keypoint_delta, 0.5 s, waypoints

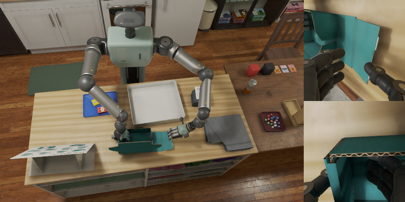R -151 1561 572, -6 100 -3, 99 7 9, 42, tips 0 -30 145, 23 27 146, 0 30 146, -23 28 146. L 206 1514 578, -67 72 -15, 72 69 6, 32, tips 0 26 145, 23 -24 146, 0 -24 146, -23 -24 146. Base. Camera 1584, 4 87 49, 100 -4 0

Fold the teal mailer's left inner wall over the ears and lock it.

R502509502493499497502501497t500500500i500516503m500501501r500501500 L479528498490493488489481489t500500500i500500500m500501500r500500500 B500500500
